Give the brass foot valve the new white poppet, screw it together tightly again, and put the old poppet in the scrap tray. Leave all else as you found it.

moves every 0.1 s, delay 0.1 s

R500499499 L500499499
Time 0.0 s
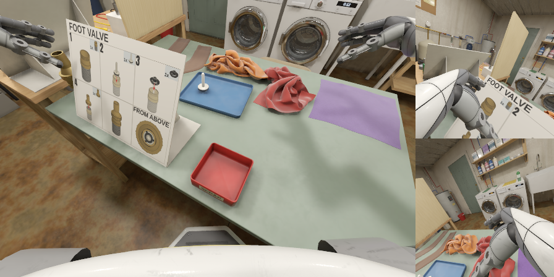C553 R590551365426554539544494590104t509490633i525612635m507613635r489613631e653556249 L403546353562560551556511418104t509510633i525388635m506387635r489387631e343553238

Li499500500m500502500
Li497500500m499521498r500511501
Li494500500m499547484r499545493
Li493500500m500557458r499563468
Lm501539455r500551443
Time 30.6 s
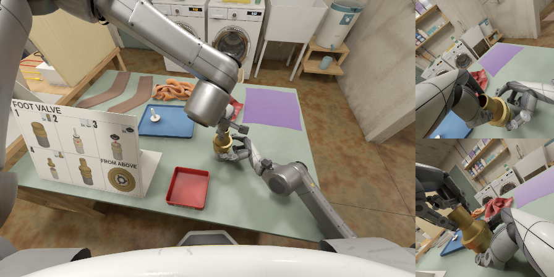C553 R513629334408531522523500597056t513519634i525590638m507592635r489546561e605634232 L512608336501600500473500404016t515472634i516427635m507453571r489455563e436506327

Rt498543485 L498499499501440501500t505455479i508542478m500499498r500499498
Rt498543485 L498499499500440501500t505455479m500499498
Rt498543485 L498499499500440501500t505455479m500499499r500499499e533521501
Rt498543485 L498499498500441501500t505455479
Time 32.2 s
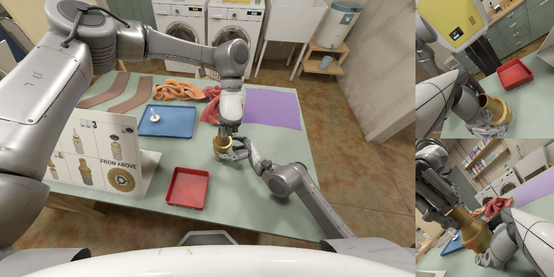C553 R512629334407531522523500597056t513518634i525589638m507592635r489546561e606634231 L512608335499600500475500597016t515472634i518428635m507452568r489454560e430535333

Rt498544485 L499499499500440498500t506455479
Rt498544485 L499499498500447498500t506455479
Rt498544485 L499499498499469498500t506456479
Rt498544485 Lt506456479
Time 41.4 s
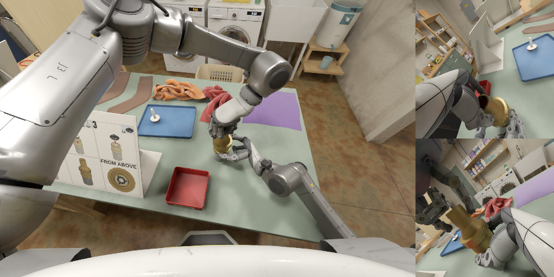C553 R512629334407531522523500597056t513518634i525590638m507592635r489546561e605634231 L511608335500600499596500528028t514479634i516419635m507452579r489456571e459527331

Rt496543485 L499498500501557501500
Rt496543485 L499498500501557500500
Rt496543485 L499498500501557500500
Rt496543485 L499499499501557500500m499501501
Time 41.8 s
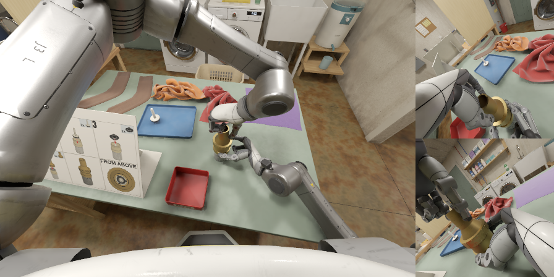C553 R512629334407531522523500597056t513518634i525590638m507592635r489546561e605634232 L511608335499600499585500447028t514479634i516419635m507452579r489456571e461516328

Rt496544485 L500498499501557500500
Rt496543485 L500498499500556500500
Rt496543485 L500498499500556499500e458485498
Rt496543485 L499499499500556499500
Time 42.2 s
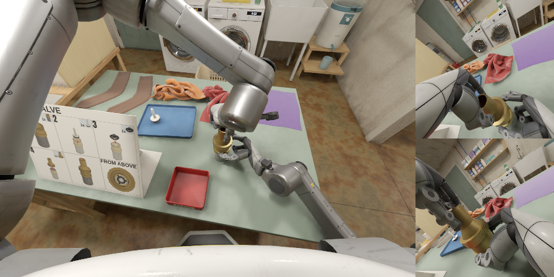C553 R512629334407531522523500597056t513518634i525590638m507592635r489546561e605634232 L512608336499600500517500401027t514479634i516419635m506453580r489456571e450508327

Rt496544485 L499499498500557499500
Rt496543485 L499499498500557499500e451492494
Rt496543485 L499498498500549499500
Rt496544485 L499497499500529498500
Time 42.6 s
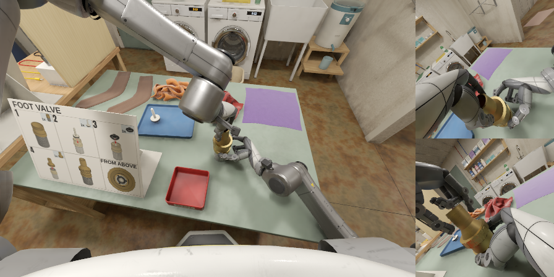C553 R513629334408531522523500597056t513518634i525590638m507592635r489546561e606634231 L512608335499600501433500426027t514479634i516419635m506453580r489456571e429502324

Rt496543485
Rt496543485
Rt496543485
Rt496543485
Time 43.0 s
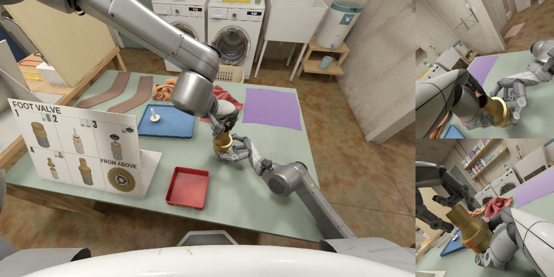C553 R513629334407531522523500597056t513518634i525590638m507592635r489546561e605634231 L512607336501600501427501432027t514479634i516419635m506453580r489456571e426502324

Rt496543485
Rt496543485 L499500498
Rt496543485
Rt496543485 L499500498
Rt496543485
Rt496543485
Rt496543485 Lt500499500
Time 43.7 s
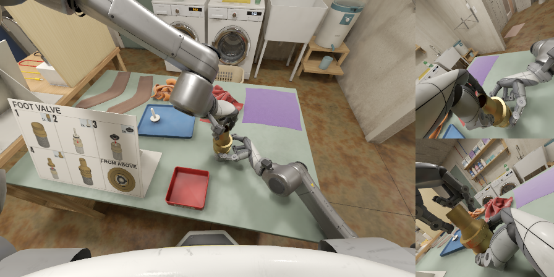C553 R513629334407531522523500597056t513518634i525590638m507592635r489546561e605634231 L512608335501600500427501432027t514479634i516419635m506453580r489456571e426502324

Rt496543485 Lt501495500i500503501
Rt496543485 L499499499
Rt496543485 Lt501495500i500505500
Rt495543485 L499499499500499500500t501495500i500507500
Rt495543485 Lt500499500
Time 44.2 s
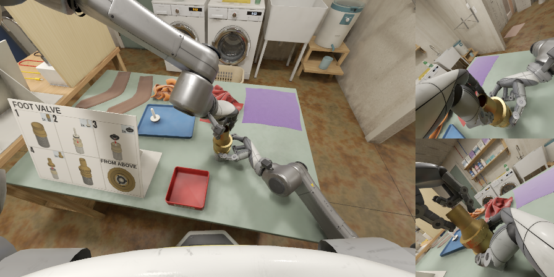C553 R513629334407531522523500597056t513518634i525590638m507592635r489546561e605634231 L512608335501600500427501431019t514474635i517424636m506454580r489456571e426502324

Rt495543485 L500499499500499500500t500501500i500506500
Rt495543484 Lt501492498i501508498m500499499
Rt495543484 L499499499500498500500t502480495i502517495m501500497r500500497
Rt495543485 L499499499500496500500t503470491i503526491m501500496
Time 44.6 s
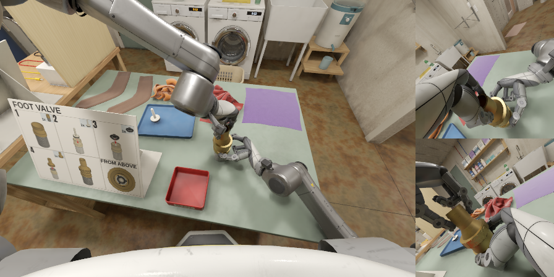C553 R513629334407531522523500597056t513518633i525590638m507592635r489546561e605634231 L512608336500600500429500430017t515473634i517427636m507453579r489456570e426502324

Rt495543485 L499499499501495500500t503469490i504527490r500500497
Rt495543485 L499498499501489500500t503470490i504528490m500500497r500500497
Rt495543485 L499498499500480500500t503470490m500500497r500500497
Rt495543485 L499499499500466500500t503470490m500500497r500500497
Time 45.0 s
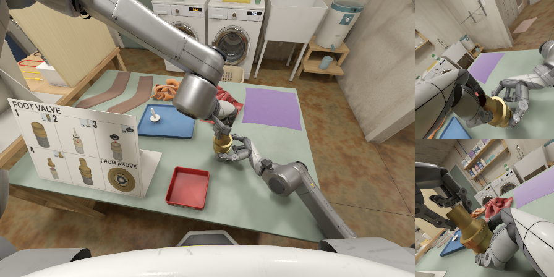C553 R513629334407531522523500597056t513518633i525590638m507592635r489546561e605634231 L512608336500600500438501421016t515472634i516428635m507453575r489456567e427503324

Rt495543485 L499499499500451500500t503470490m500500497r500499497e542506506
Rt495543485 L499499499500444501500t503470490i505528490m500500497r500499497
Rt495543485 L499499499501442501500t503470490m500500497r500499497
Rt495543485 L498499498501441501500t503470490m500500497
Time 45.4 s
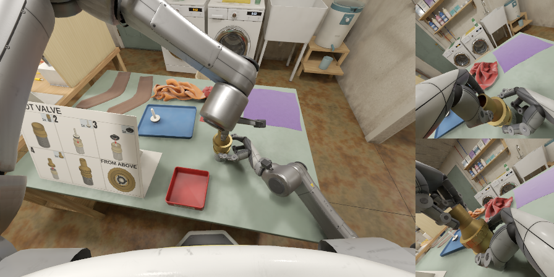C553 R512629334407531522523500597056t513518633i525590638m507592635r489546561e605634232 L512608336501600500506500400016t515472634i516428635m507453571r489455563e442507327

Rt495543485 L498499498500442501500t503470490m500499498r500499498e540517501
Rt495543485 L498499498500442501500t502470490
Rt495543485 L498499498500442501500t502470490m500498499r500499499
Rt495543485 L498499498500442501500t502470490
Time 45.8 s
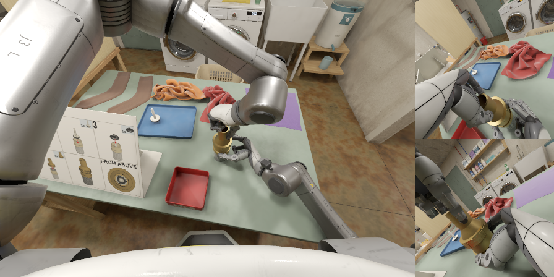C553 R512629334407531522523500597056t513518633i525590638m507592635r489546561e605634232 L511608336500600501580500440016t515472634i516428635m507452569r489454560e458514328

Rt495543485 L498499498499442501500t502470490e510524504
Rt495543485 L499499497499443500500t502470490e506514502
Rt495544485 L499499497500442500500t502470490
Rt495544485 L499499498500442500500t502470490
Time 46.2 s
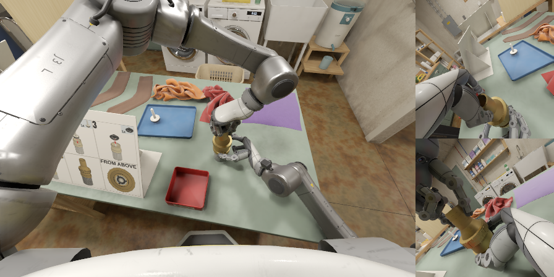C553 R512629334407531522523500597056t513518633i526589638m508592635r489546561e605634231 L511608335499600500594501533017t515473634i517428635m507451568r489454560e462524330

Rt495544485 L499499498500443499500t502470490i504527490e477521509
Rt495544485 L499499498500443499500t502470490
Rt495544485 L499499497500442499500t502470490
Rt495544485 L499499498500442499500t502470490
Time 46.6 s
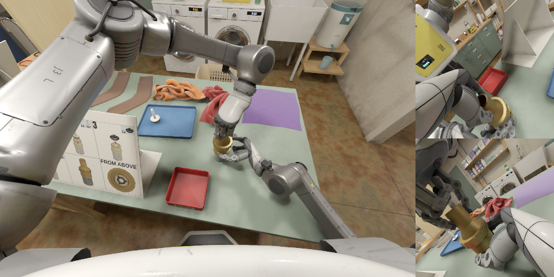C553 R512630334407531522523500597056t513518633i525589638m508592635r489546561e605634231 L512608335499600500536500593017t515473634i516428635m507451568r489454560e449532333

Rt495544485 L499499498499442499500t502470490
Rt495544485 L499499499500442498500t502470490
Rt495544485 L500499499500442498500t502470490
Rt495543485 L500499498500442498500t502470490
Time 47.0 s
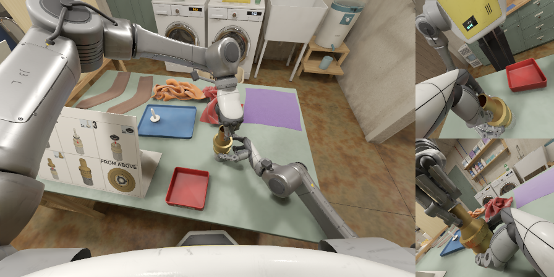C553 R513629334407531522523500597056t513518633i525590638m507592635r489546561e606634231 L512608335499600500453500588017t515473634i516428635m507451568r489454560e428532333

Rt495543485 L499499498501443498500t502470490
Rt495543485 L499495498501459498500t502470490
Rt495543485 L499492498500482498500t502470490
Rt495543485 L500492499t502470490
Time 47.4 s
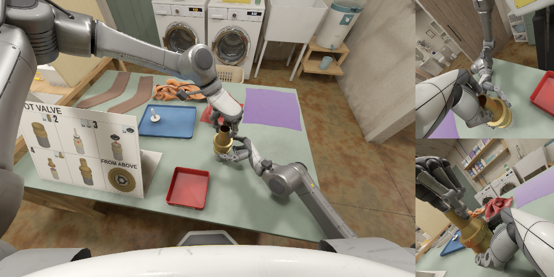C553 R513630334407531522523500597056t513518633i525590638m507592635r489546561e606634231 L512607335499600499412500547017t515472634i516428635m507451568r489454560e415526329

Rt495543485 Lt502470490
Rt495543485 Lt502470490
Rt495543485 Lt501470490
Rt495543485 Lt501470490
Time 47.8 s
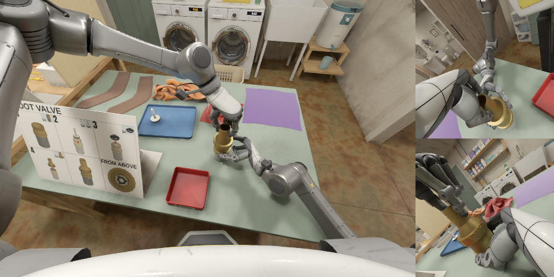C553 R513629334407531522523500597056t513518633i525590638m507592635r489546561e605634231 L512606335500600499412501547017t515472634i516428635m507451568r489454560e414526329

Rt495543485 L499489499t501470490
Rt495543485 L499477499t501470490i505528490
Rt495543485 L500465499501509500500t501470490
Rt495543485 L499460498501522500500t501470490
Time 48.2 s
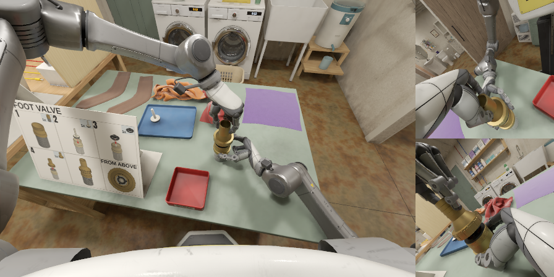C553 R513629334407531522523500597056t513518633i525590638m507592635r489546561e605634231 L512600335500600500412501548017t515472634i516428635m507451568r489454560e414523328

Rt495543485m500468490 L497467503500534500500t501470490
Rt495543485 L492478510500544500500t501470490
Rt494543485 L487494519499550501500t501470490
Rt495543485 L481509526500551501500t501470490
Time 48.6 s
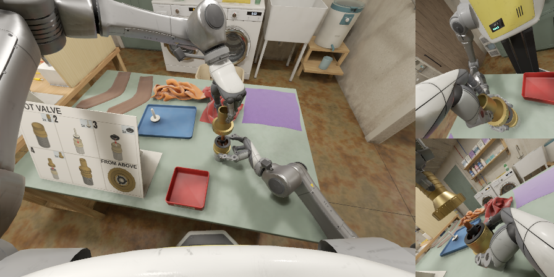C553 R513630334407531522523500597056t513518633i526589638m509592635r489546561e605634231 L510588338501600500450501587017t515472634i517428636m507451568r489454560e421522330

Rt495543485 L479519529500551501500t501470490
Rt495543485 L478522528501551501500t501470490
Rt495543485 L480525525501552502500t501470490e544509502
Rt495543485 L483528520501552502500t501470490e540505500
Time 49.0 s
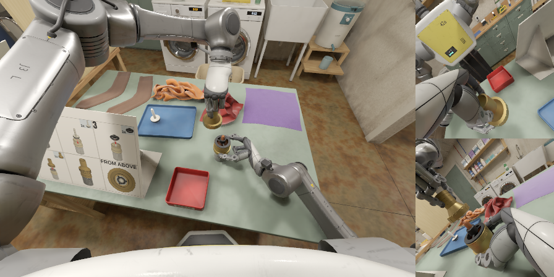C553 R513630334407531522523500597056t513518633i526589638m509592635r489546561e605634231 L501597351502600499524500597017t515472634i517428636m507451568r489454560e438530333

Rt495543485 L488531515501551502500t501470490e536498497
Rt495543485 L491535510502551501500t501470490e528494496
Rt495543485 L494538505502552501500t501470490e522498497
Rt495543485 L496541502502552501500t501470490e516502498
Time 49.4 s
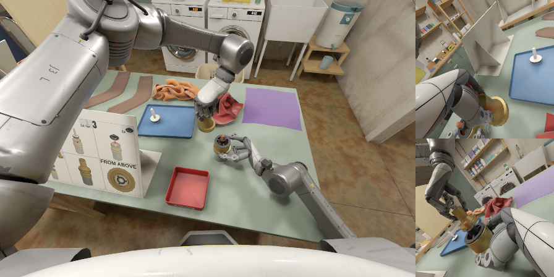C553 R512629334407531522523500597056t513518633i526589638m509592635r489546561e605634231 L496614357501600499589500546017t515472634i517428636m507451568r489454560e453529332

Rt495543485 L498540500501546501500t501470490
Rt495543485 L499535498501537500500t501470490
Rt495543485 L498528498501523500500t501470490
Rt495543485 L498520499501510500500t501470490e501516502
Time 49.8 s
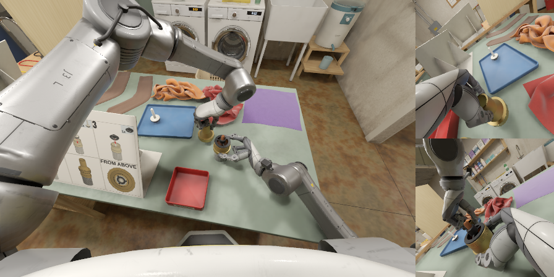C553 R512629334407531522523500597056t513518633i526589638m509592635r489546561e605634231 L496630357500600499600500494017t515472634i517428636m507451568r489454560e456532332

Rt496543485 L499510499t501470490
Rt496543485 Lt501470490
Rt496543485 L500499498t501470490
Rt496543485m498468490 Lt501470490
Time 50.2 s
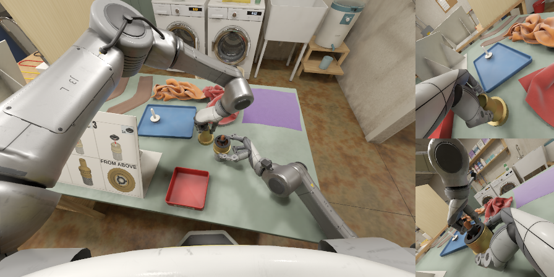C553 R512629334407531522523500597056t513518633i526589638m509592635r489546561e605634231 L496633357500600500600500491017t515472634i517428636m507451568r489454560e456535332

Rt496543485 L499499499t501473491i503525491
Rt496543485 Lt500487497i501512497
Rt496543485 L499499499500501500500t500501500i501500500
Rt496543485 L499498499500502500500i501499500
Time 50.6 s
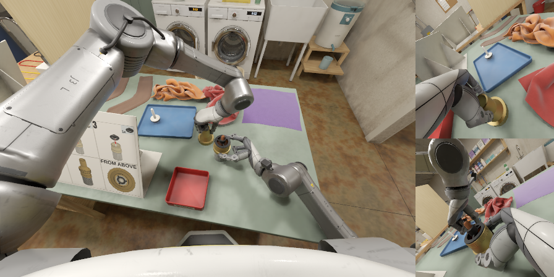C553 R512629334407531522523500597056t513518633i526589638m509592635r489546561e605634231 L496633358500600500600500491018t515473634i516427636m507451568r489454560e456535333

Rt496543485 L499497499500503500500
Rt496543485 L499489499t500500499i500499500
Rt496543485 L499478498t500501500i500499500
Rt496543485 L499466498503503499500t499505500i500495500m500501502r500501502
